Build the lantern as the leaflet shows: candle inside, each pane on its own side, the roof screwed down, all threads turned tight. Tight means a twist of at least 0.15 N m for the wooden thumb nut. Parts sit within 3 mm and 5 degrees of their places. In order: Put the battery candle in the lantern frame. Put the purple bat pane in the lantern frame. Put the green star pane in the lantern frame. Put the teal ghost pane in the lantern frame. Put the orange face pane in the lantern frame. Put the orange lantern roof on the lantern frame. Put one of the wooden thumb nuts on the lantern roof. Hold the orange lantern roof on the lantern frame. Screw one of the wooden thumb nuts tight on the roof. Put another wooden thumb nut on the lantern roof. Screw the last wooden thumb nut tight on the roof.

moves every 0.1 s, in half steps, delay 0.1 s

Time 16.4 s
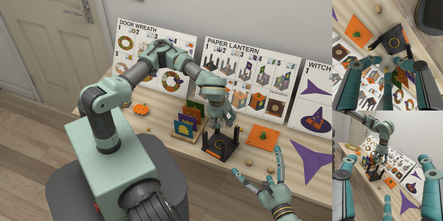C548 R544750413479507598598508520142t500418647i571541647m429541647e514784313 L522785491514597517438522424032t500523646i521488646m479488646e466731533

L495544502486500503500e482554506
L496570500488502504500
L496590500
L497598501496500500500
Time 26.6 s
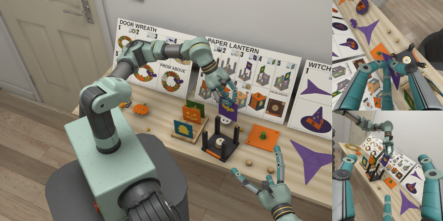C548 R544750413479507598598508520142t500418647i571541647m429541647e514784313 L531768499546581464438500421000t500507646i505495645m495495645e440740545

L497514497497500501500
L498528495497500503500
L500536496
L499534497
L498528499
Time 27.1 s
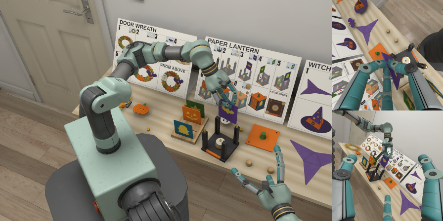C548 R543750413479507598598508520142t500418647i571541647m429541647e514784313 L531773499545582463438498421000t500507646i505495645m495495645e440742544

L496522498
hold
L498506499
hold
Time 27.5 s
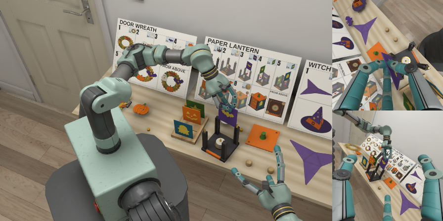C548 R543750413479507598598508520142t500418647i571541647m429541647e514784313 L531776499545582463438498421000t500507646i505495645m495495645e440744544

hold
hold
hold
L496514498
L496534498
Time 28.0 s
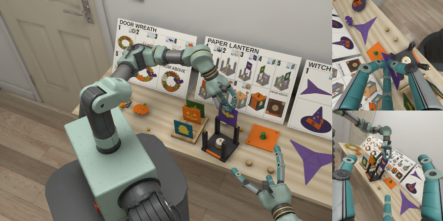C548 R544750413479507598598508520142t500418647i571541647m429541647e514784313 L531777499545582463438498421000t500507646i505495645m495495645e440744544

L496562498
L498578499
L498586499
L498584499
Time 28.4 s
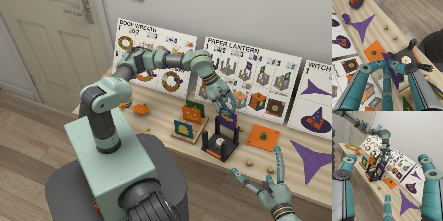C548 R544750413479507598598508520142t500418647i571541647m429541647e514784313 L531784499544582463438498421000t500507646i505495645m495495645e439748543

L497572501
L497558501
L497542501
L498528499
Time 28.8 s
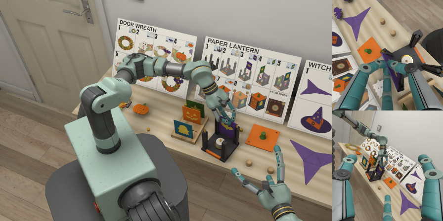C548 R544750413479507598598508520142t500418647i571541647m429541647e514784313 L531798499544582463438498421000t500507646i505495645m495495645e437755542

L498516499
hold
hold
hold
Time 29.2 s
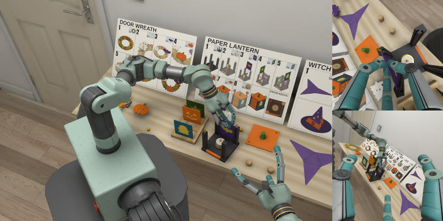C548 R543750413479507598598508520142t500418647i571541647m429541647e514784313 L531801499545582463438498421000t500507646i506495645m495495645e437756541

Lt500478486i475516479m525516478
Lt500492496i491506494m509506494
Lt500501500i501500500m499500500
Lt500502500i502499500m498499500
Lt500503500i502499500m498499500
Lt500503500i503498500m497499500
Lt500513500i510495501m489495500
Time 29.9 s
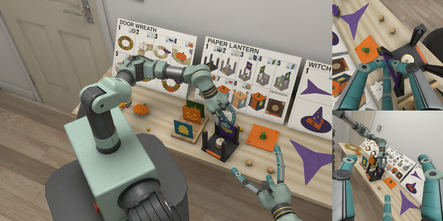C548 R544750413479507598598508520142t500418647i571541647m429541647e514784313 L531801499545582463438498421004t500511646i508494645m493494646e437756541

Li510495501m489495500
Lt500508500i508497501m491496501
Li505498501m495498501
hold
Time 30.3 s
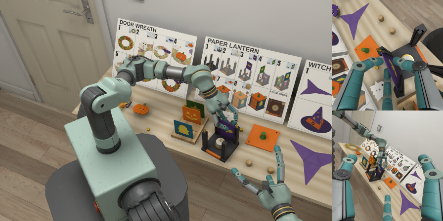C548 R544750413479507598598508520142t500418647i571541647m429541647e514784313 L531801499545582463438498421026t500523646i517489646m483489646e437756541

hold
L498478499
L497456501500498500500
L489432511
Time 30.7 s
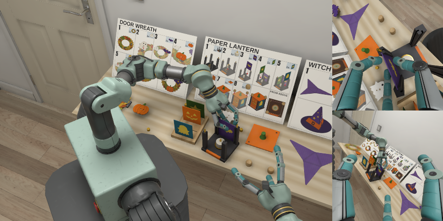C548 R544750413479507598598508520142t500418647i571541647m429541647e514784313 L531799499545582463438498421029t500523646i519488647m481488647e437755542

L477420523500496500500
L452432547501492503500
L429448572503488503500
L410472590503486503500
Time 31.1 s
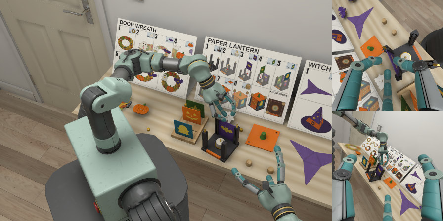C548 R544750413479507598598508520142t500418647i571541647m429541647e514784313 L525788505545582465441498419029t500523646i520488647m481488647e431748545

L404486601505484504500
L402496600503484503500
L405504599505484504500
L414516587504486502500
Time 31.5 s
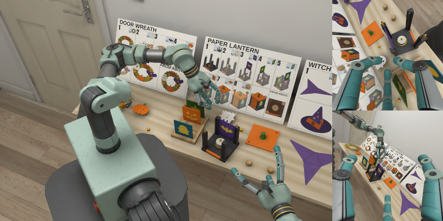C548 R543750413479507598598508520142t500418647i571541647m429541647e514784313 L510787521547584471449499414029t500523646i520488647m481488647e414743548

L428526574504488502500
L447532554504490502500
L463530537501492503500
L479522519
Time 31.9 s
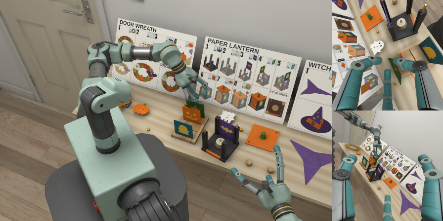C548 R543750413479507598598508520142t500418647i571541647m429541647e514784313 L501792531547584475454500411029t500523646i520488647m481488647e403741548

hold
hold
hold
hold
L496518498503498499500t500496500i496503500m504502500
